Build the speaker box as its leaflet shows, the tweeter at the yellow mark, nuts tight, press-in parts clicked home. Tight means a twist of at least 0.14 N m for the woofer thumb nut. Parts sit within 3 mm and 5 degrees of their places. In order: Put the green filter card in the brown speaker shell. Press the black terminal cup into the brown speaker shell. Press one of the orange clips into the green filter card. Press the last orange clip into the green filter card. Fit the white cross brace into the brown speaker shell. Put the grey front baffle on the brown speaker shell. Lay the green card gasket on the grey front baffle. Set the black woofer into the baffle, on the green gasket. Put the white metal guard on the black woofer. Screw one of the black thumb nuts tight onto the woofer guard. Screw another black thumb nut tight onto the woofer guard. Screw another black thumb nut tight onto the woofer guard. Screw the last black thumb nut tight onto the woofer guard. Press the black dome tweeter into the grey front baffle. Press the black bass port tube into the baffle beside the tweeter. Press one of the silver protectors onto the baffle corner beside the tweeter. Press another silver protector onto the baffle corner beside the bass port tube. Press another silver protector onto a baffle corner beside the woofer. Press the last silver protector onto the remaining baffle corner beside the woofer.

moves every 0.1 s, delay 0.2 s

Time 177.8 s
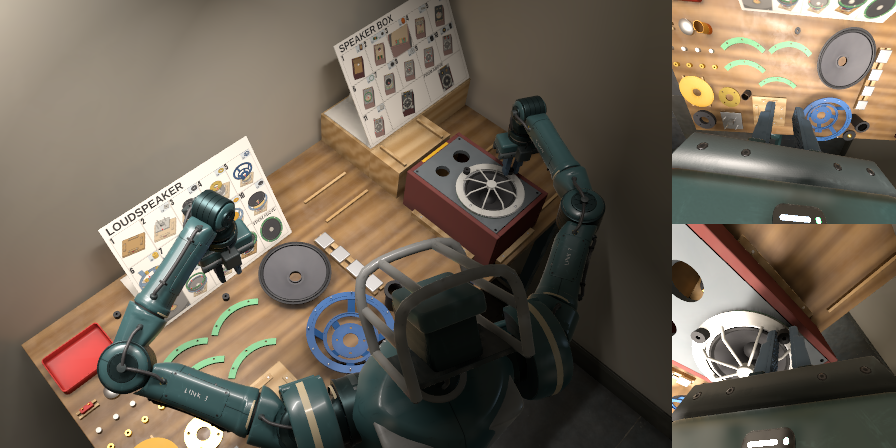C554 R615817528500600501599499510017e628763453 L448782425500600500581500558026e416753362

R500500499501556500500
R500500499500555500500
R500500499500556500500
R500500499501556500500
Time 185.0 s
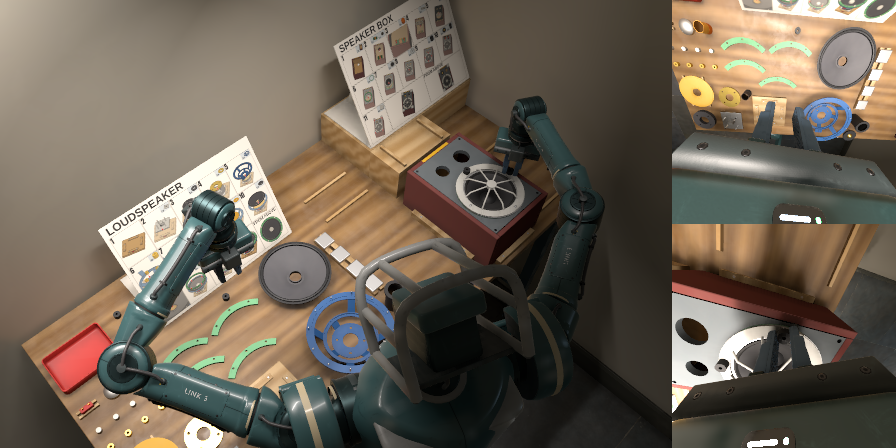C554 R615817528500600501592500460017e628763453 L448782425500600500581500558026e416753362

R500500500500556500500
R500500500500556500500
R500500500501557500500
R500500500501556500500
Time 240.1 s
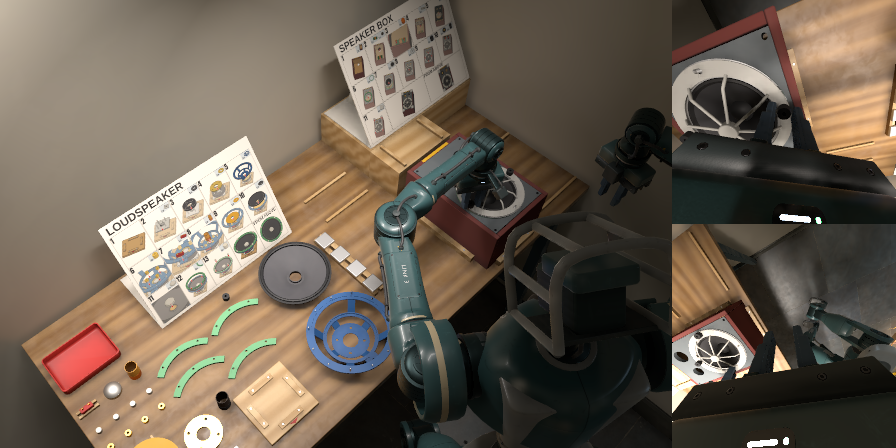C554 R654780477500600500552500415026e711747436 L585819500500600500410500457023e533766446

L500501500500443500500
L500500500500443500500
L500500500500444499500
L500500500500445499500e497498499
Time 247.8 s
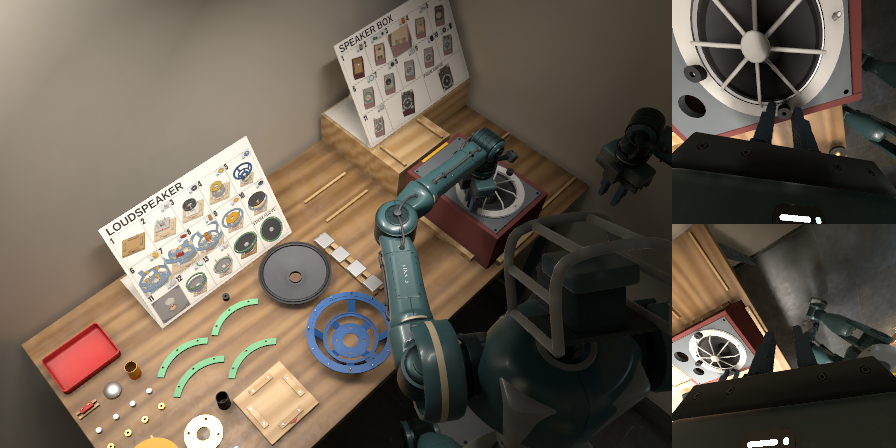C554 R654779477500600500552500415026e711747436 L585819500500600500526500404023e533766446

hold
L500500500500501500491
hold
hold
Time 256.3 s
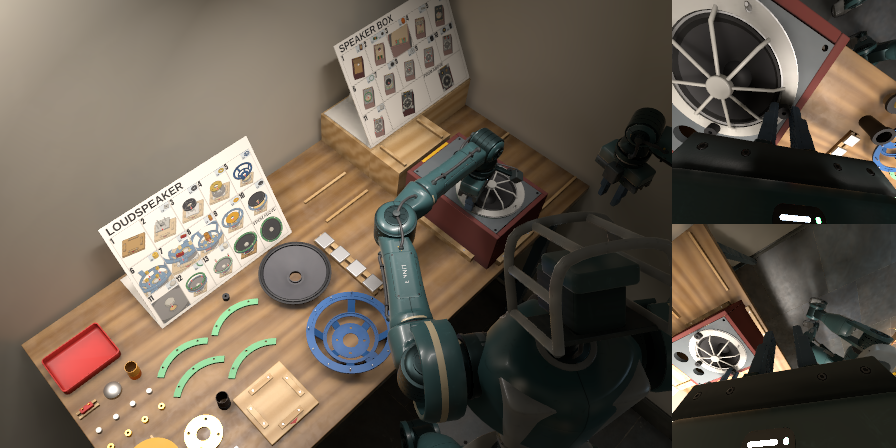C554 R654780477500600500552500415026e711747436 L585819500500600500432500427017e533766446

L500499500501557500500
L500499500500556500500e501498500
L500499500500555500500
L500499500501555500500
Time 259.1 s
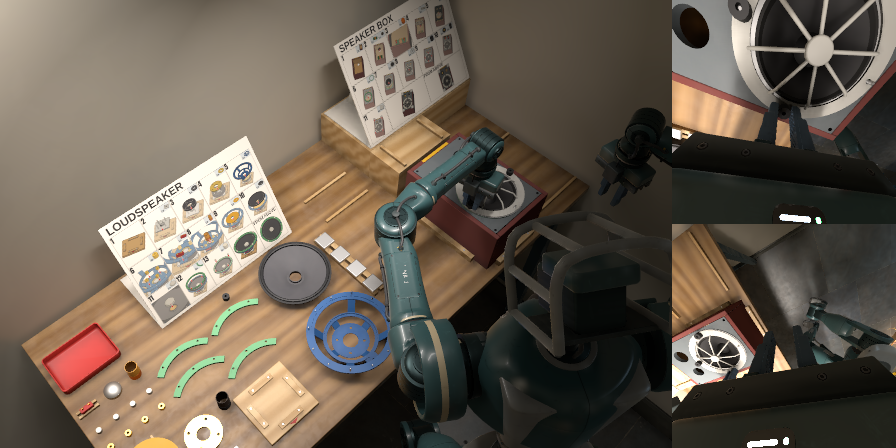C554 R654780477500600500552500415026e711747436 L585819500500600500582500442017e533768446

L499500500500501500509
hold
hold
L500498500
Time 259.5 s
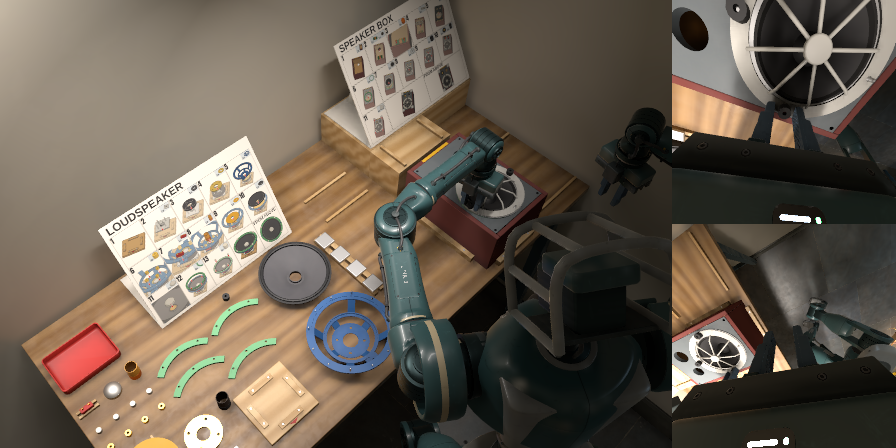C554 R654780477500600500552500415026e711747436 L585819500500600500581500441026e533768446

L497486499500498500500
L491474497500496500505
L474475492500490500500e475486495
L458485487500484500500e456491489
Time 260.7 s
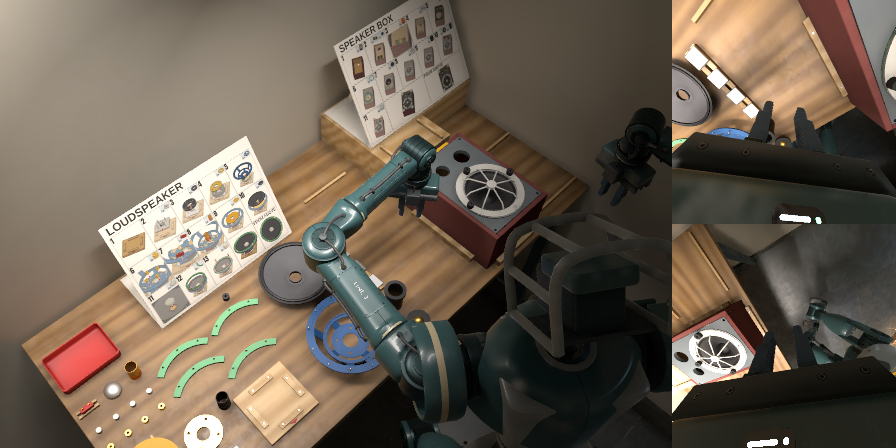C554 R654780477500600500552500415026e711748436 L540813486500600500600500497031e493766428

L447506485500480500500
L447506484500480500500
L446506484499480500500e477501468
L447507485499480500500
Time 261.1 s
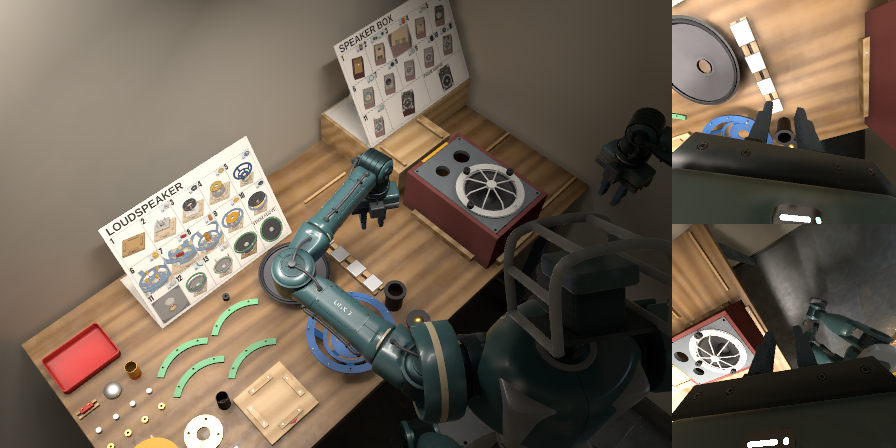C554 R654780477500600500552500415026e711748436 L517815479500600501596499528031e479768414

L447506485500480500500
L447507484500480500500
L447506485500480500500
L447506485500480500500
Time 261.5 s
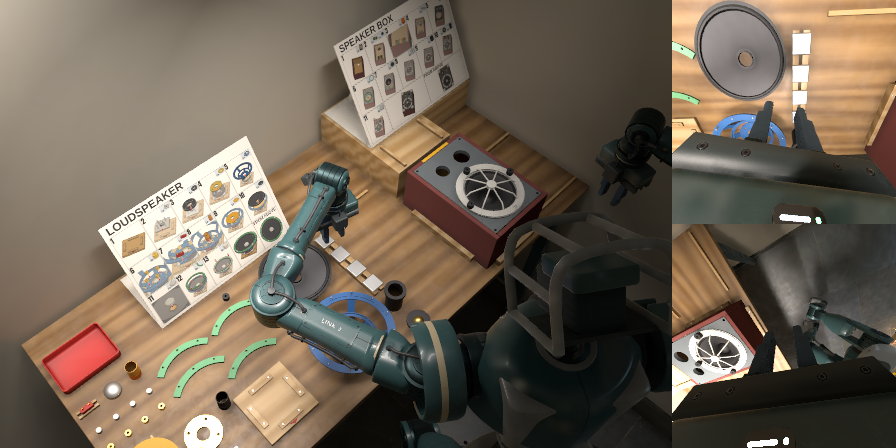C554 R654780477500600500552500415026e711747436 L497818472501600500586499552031e473769403

L447506485500480500500
L446506484500479501500e494500479
L447506484499480501500e496497482
L446506484500480500500
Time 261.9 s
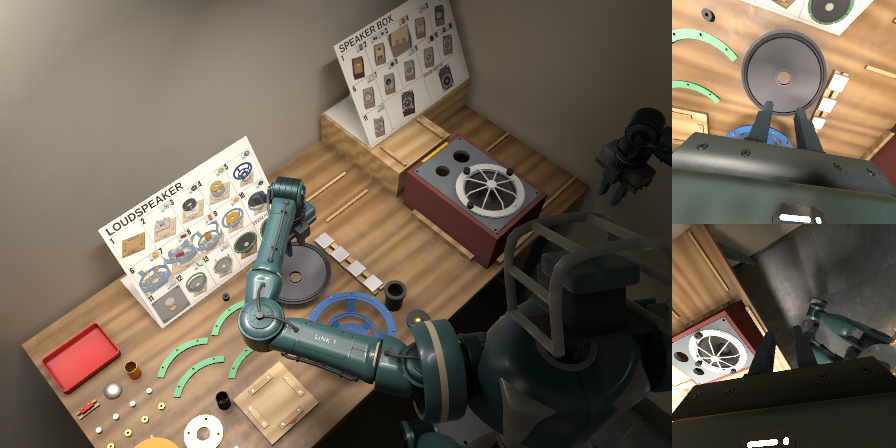C554 R654780477500600500552500415026e711747436 L474820465501600501566499575031e469771391

L448508485500480500500
L448511485500480500500
L451518487500481500500
L456527488500483500500
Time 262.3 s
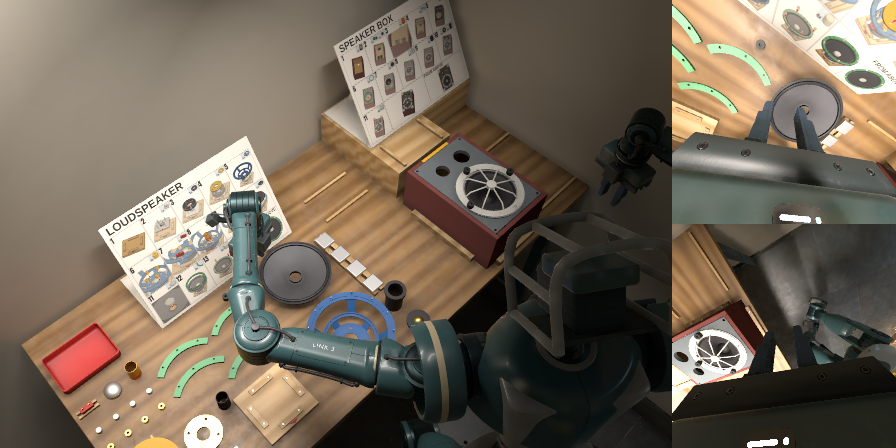C554 R654780477500600500552500415026e711747436 L448824457500600500537500593031e467771384

L466539491500487500500
L478545495500492501500
L488542498500496501500
L497532500
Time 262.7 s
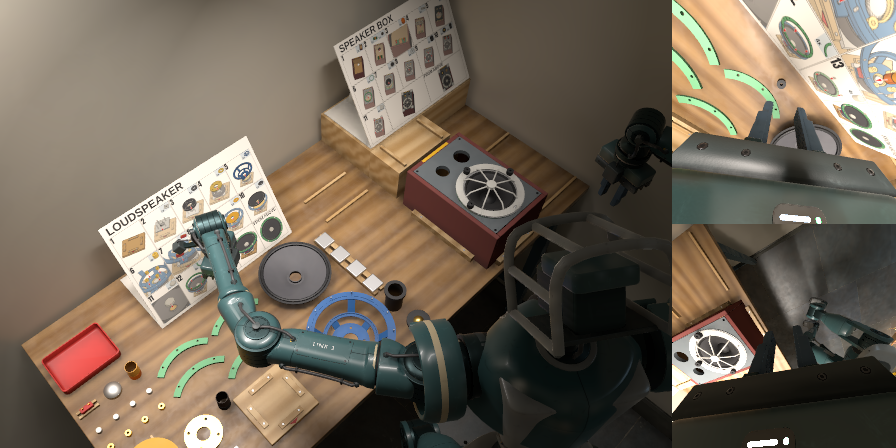C554 R654780477500600500552500415026e711747435 L433839452500600500517500598031e467775386

L500518500
hold
hold
hold
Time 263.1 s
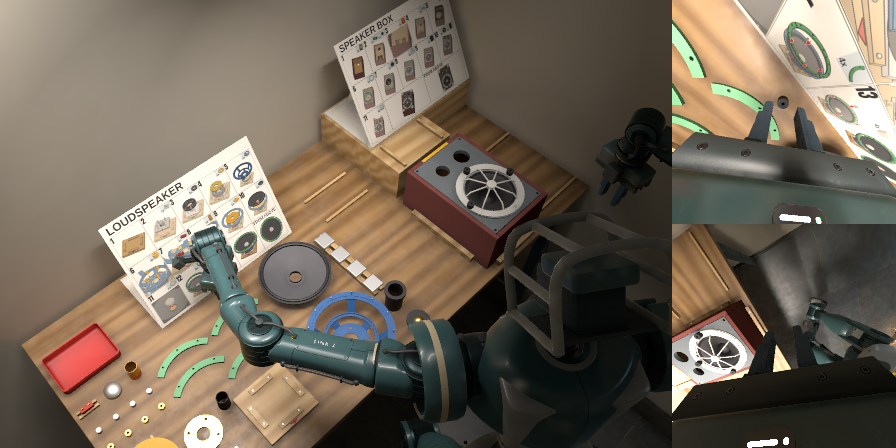C554 R654780477500600500552500415026e711747436 L432848452500600500516500599031e468778388

L500508500500492500500
L500516499500486500500
L501519499500489500500
L501516500
L500510500
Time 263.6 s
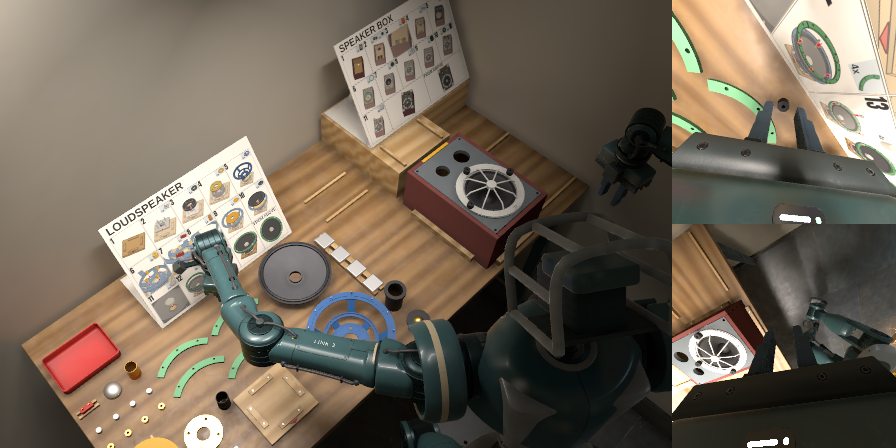C554 R654780477500600500552500415026e711747436 L432852452500600500506500600031e468779388

hold
hold
L500499500500500500469
Le500495501
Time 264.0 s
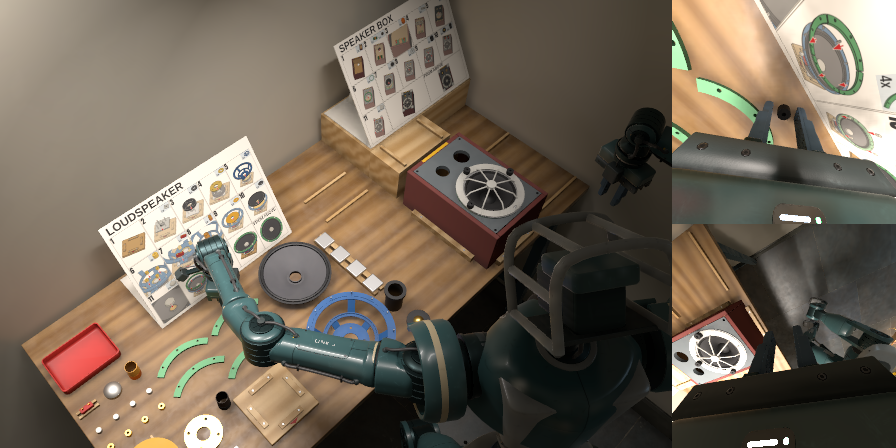C554 R654780477500600500552500415026e711747436 L432856452500600500503500600031e468781389

L500500500
hold
hold
hold
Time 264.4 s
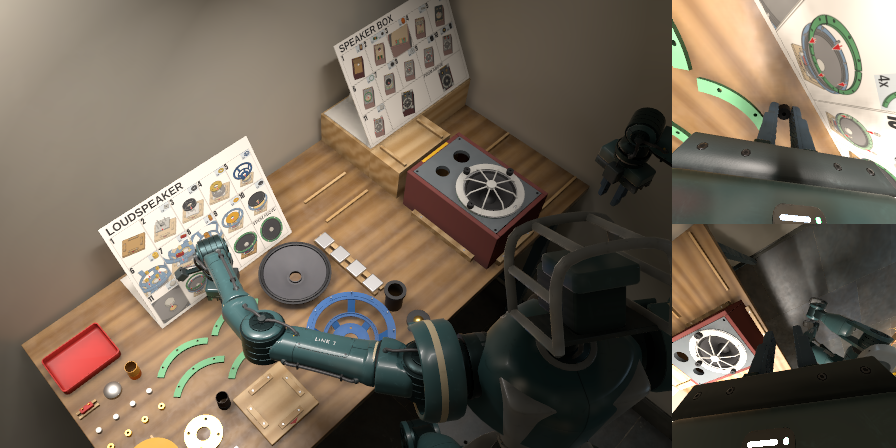C554 R654780477500600500552500415026e711747436 L432856452500600500502500600017e468780389

L500499500
L500489500
L500477500
L500467500
L500463500
L500462499
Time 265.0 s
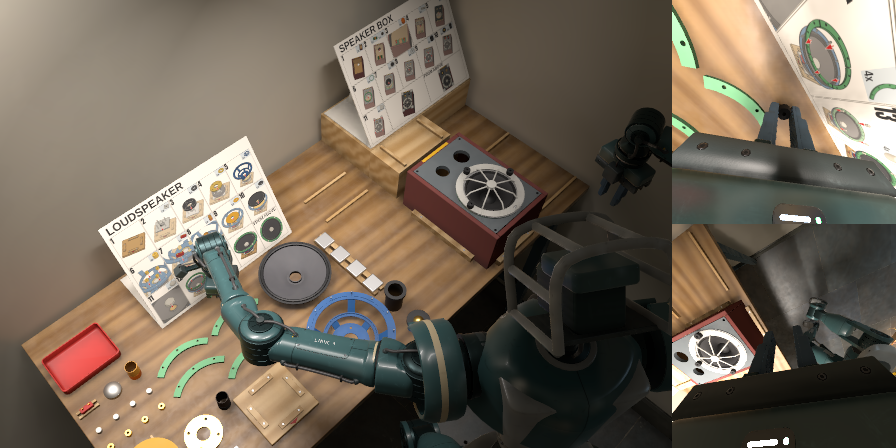C554 R654780477500600500552500415026e711747436 L432849452500600500502500600017e468777387

L500463499
L500468500
L500476500
L500487500
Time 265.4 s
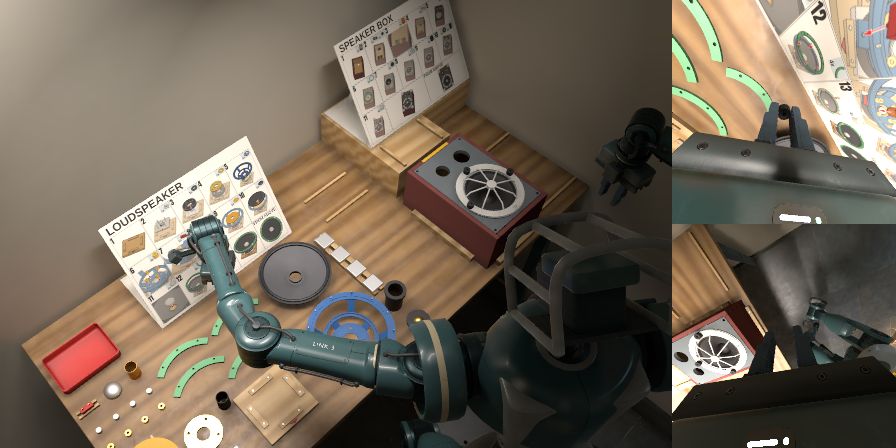C554 R654780477500600500552500415026e711747436 L432833452500600501502499600017e467773385

hold
hold
hold
hold
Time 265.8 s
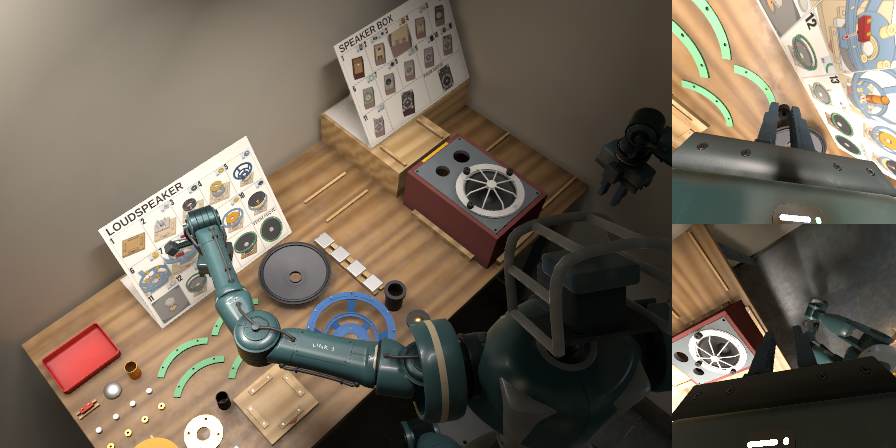C554 R654780477500600500552500415026e711747436 L432828452500600500502500600017e467772385

hold
B499495500
B497488500
B494479499
B493473498
B492470498
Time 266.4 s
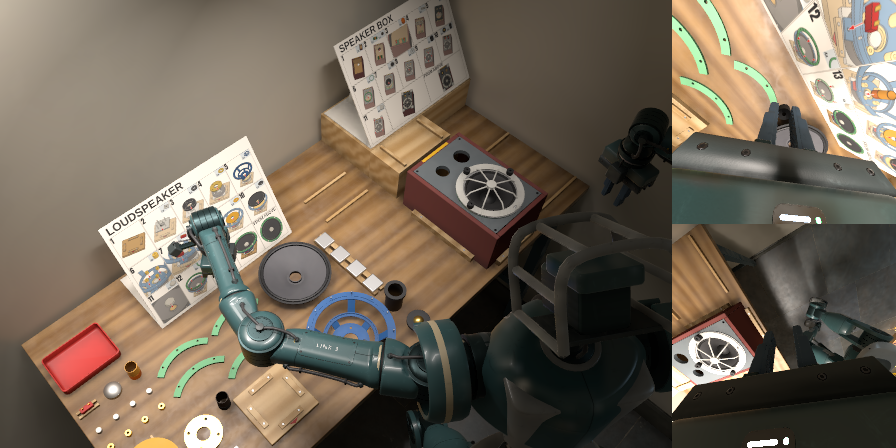C554 R658780477500600500552500415026e716747435 L437829452500600500502500600017e472772385

B492471499
B493475499
B495482499
B497490499
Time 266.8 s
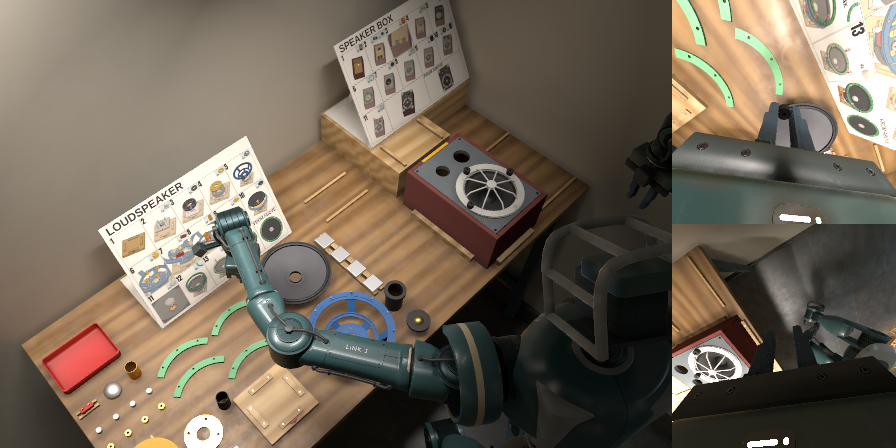C554 R672780475500600500552500414026e729747433 L450828451500600500503500600017e485772384

hold
hold
hold
hold
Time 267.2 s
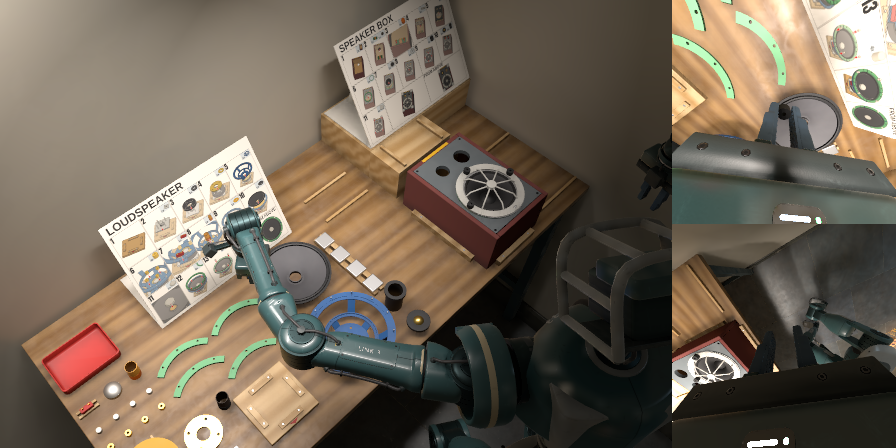C554 R675780474500600500552500414026e732747432 L453828451500600500503500600017e487772384

hold
hold
hold
L502486500500499500500
L505471501500497500500
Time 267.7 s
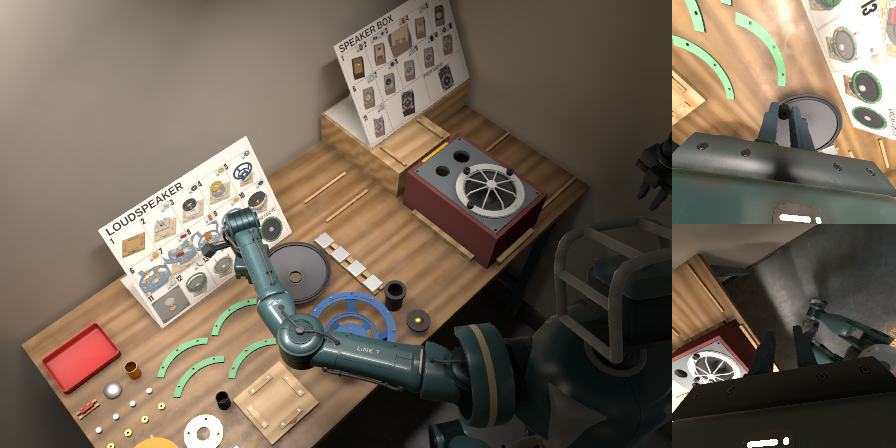C554 R675780474500600500552500414026e732747432 L453828451500600500503500600017e487772384

L517463504500490500500
L530466508499481500500
L542476512499474500500
L548489514500470499500
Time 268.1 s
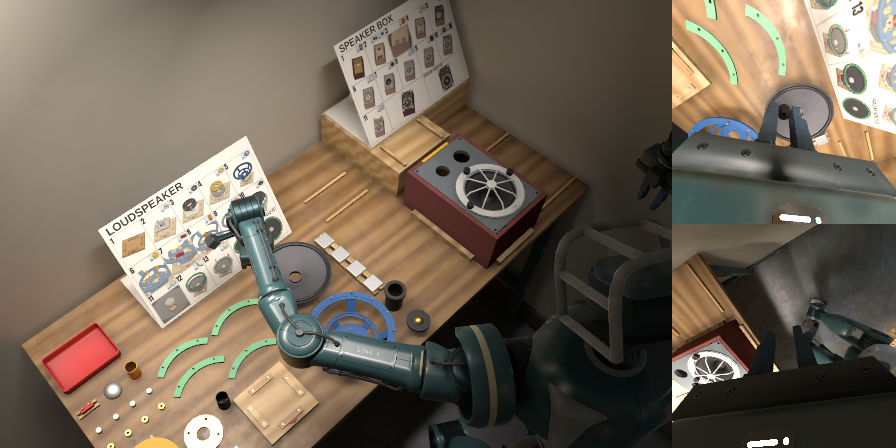C554 R675780474500600500552500414026e732747432 L460815453499600500487500599017e487770383

L551497515500468499500
L553500515499467499500
L553500515499466498500e504497513
L553500515500466498500e504496514
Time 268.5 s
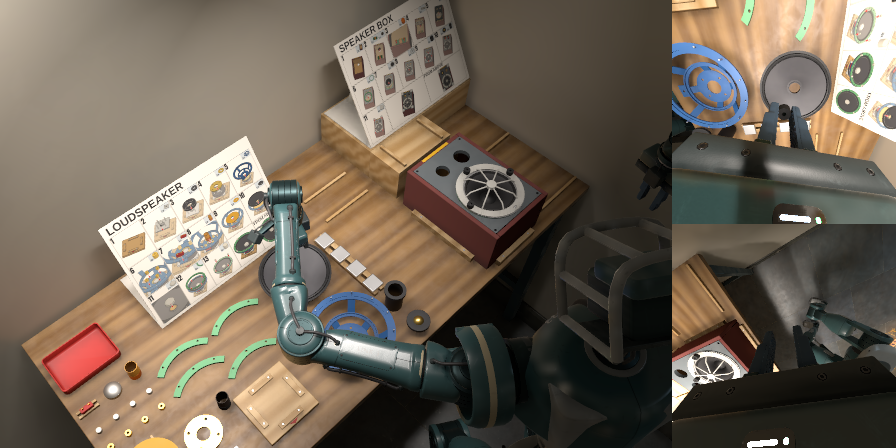C554 R675780474500600500552500414026e732747432 L481812459499600500444499583017e488770386

L552500515500467499500
L553501515499467499500
L552501516499467499500
L552500516500467500500
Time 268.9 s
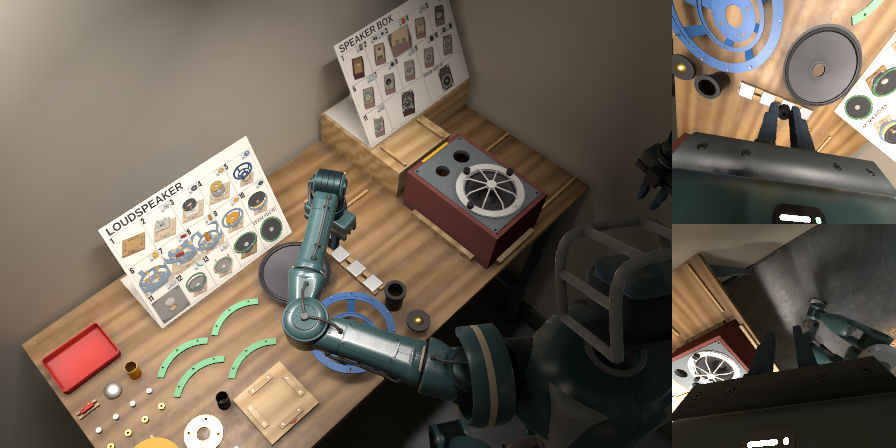C554 R675779474500600500552500414026e732747432 L501812465500600500415500552017e489769391

L552500515500467500500e513496526
L552500515500466499500
L551499515500467499500
L552500515500467500500
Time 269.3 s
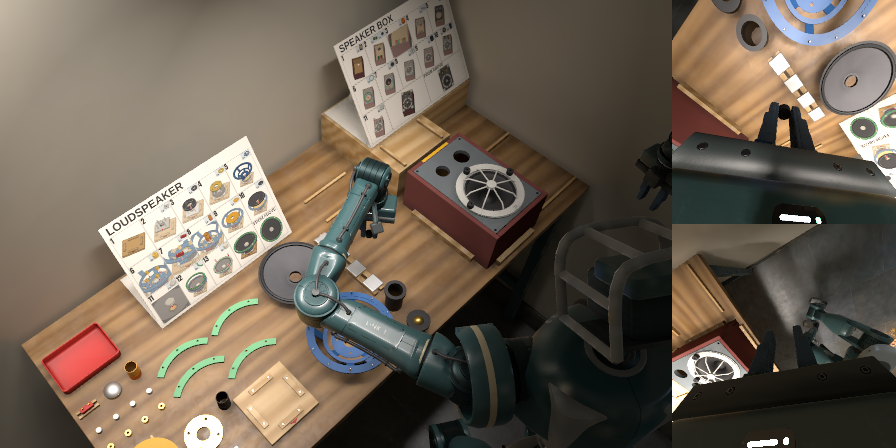C554 R675780474500600500552500414026e732747432 L524812472499600500400499506017e494768403

L552500515500467500500
L552500515500467499500
L552500515500467499500e530495531
L552500515500467500500e532495529
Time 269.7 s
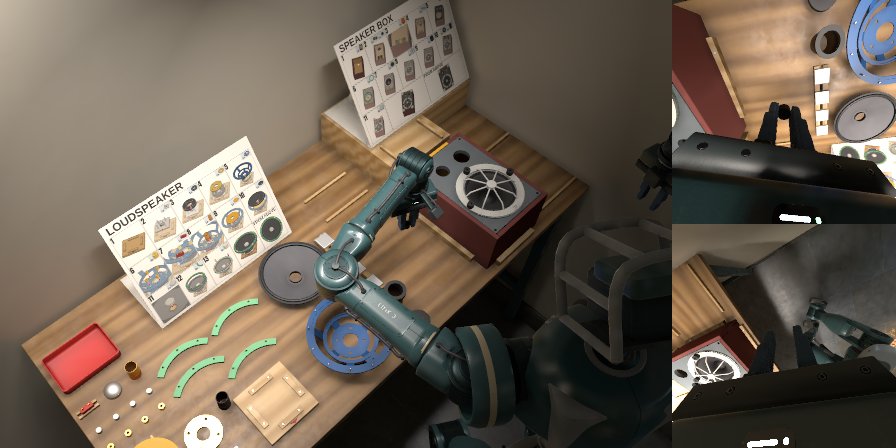C554 R675780474500600500552500414026e732747432 L549812480500600499412499452017e506767420

L552500515500466500500e535496528
L552501515500466500500e538496526
L552500515500467500500
L553499515500467500500
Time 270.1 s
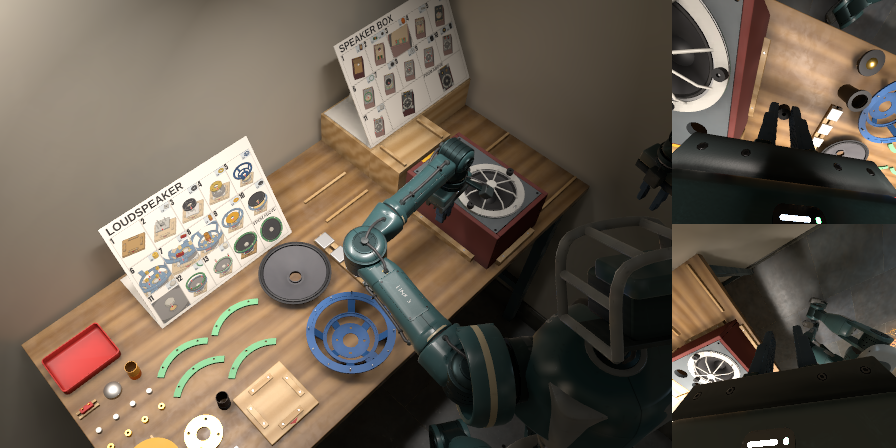C554 R675780474500600500552500414026e732747432 L571812487500600499446499416017e521765433

L553499515501467500500
L552500515501467500500
L551501515500468499500
L550500515500468499500
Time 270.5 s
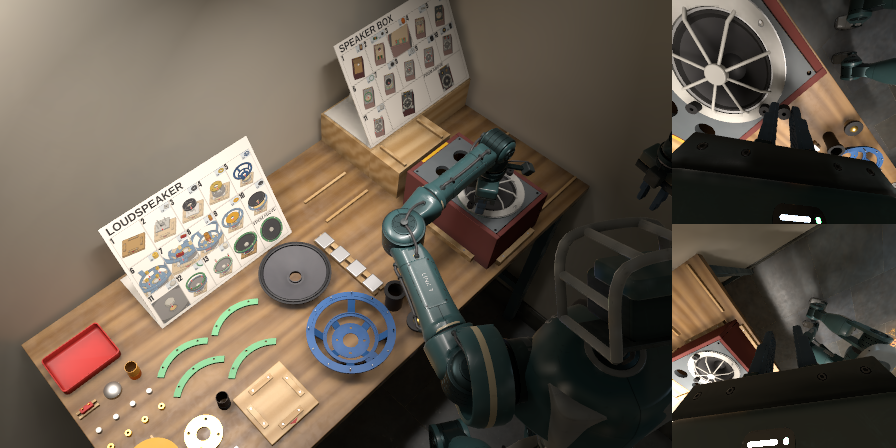C554 R675780474500600500552500414026e732747432 L594812494499600499492499400017e542764442

L542500512501473500500
L530500509501481500500e535495502
L515500505501490500500
hold
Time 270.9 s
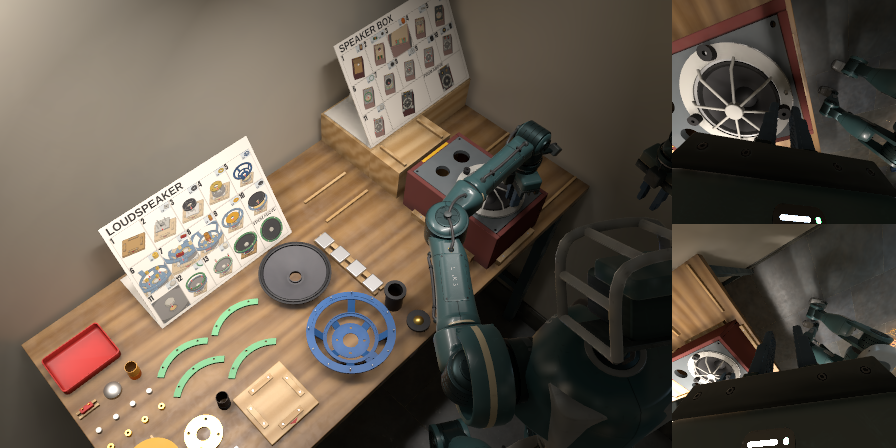C554 R675780474500600500552500414026e732747432 L612812499500600499531499405017e561764445

hold
hold
hold
hold
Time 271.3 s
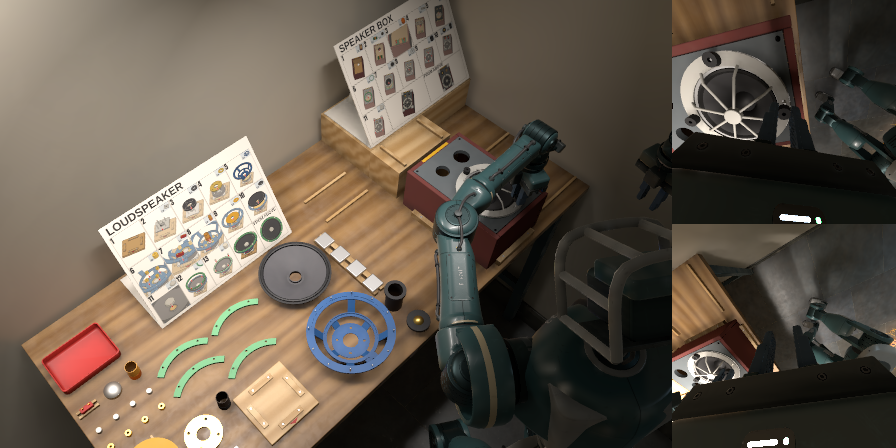C554 R675780474500600500552500414026e732747432 L613812500500600499533499406017e563763445

L501507500499500500500
L501515499499500499500
L501516499
L499512500
L500507500
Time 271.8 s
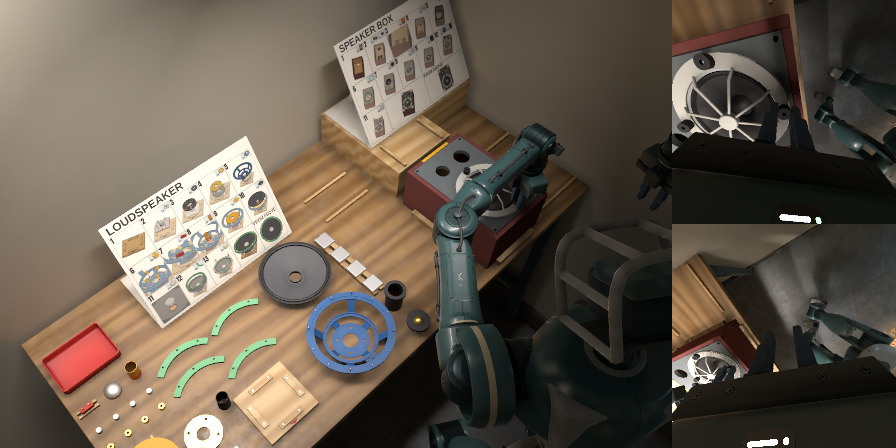C554 R675780474500600500552500414026e732747432 L613816499501600498533498406017e563765445

hold
hold
L500501501500523499500
L500501501500546499500
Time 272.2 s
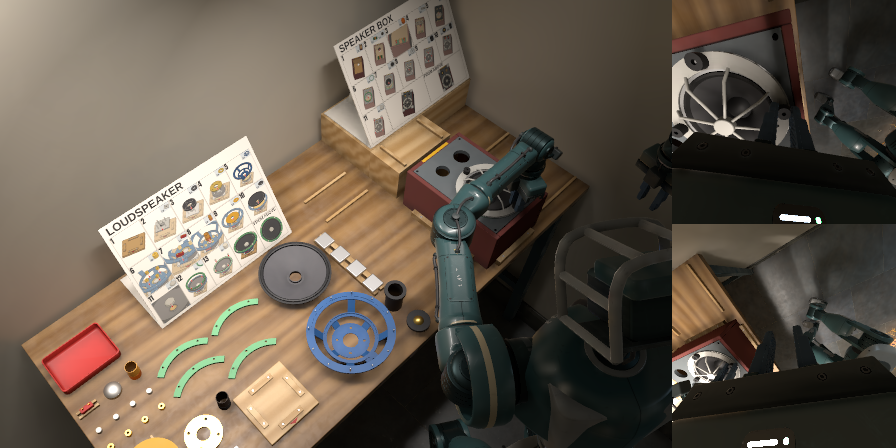C554 R675780474500600500552500414026e732747432 L613818499501600498533498406017e562767445

L500501501501556499500
L501501501501557499500e499498499
L501501501501556499500
L500501501501557499500
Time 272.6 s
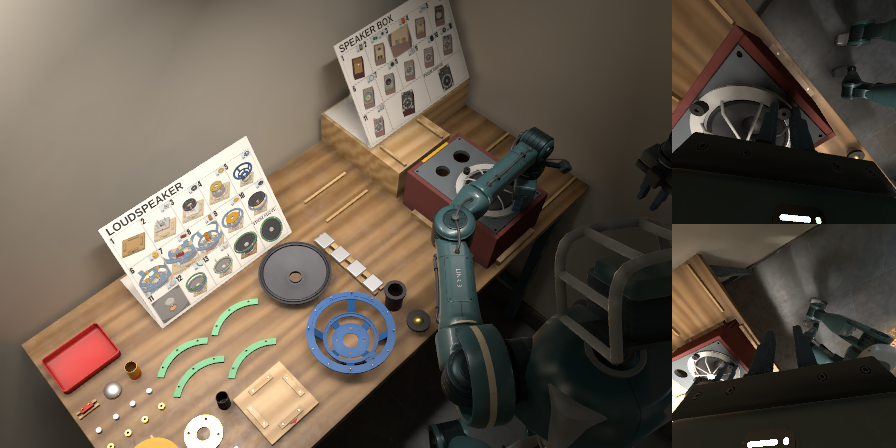C554 R675779474500600500552500414026e732747432 L613818499501600498461498408017e562767445

L500501501501557498500
L501501501501557498500
L501501501501556499500e501498500
L501501501501556499500
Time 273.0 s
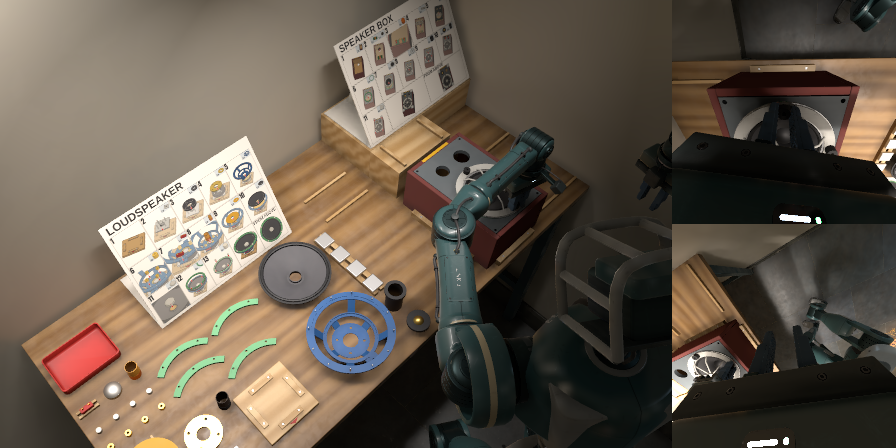C554 R675780474500600500552500414026e732747432 L613818499501600498405500469017e562768445

L501501501501556498500
L501501501501557498500
L501501501501557498500e499499500
L501500501501556498500
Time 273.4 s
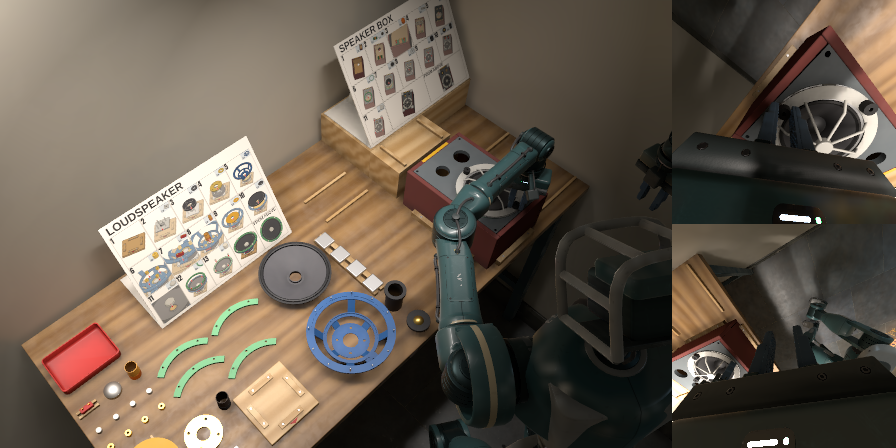C554 R675780474500600500552500414026e732747432 L613818499500600498413501549017e563768445

L501500501501557498500
L501500501501557498500
L501500501501557498500e499498500
L501500501501557499500
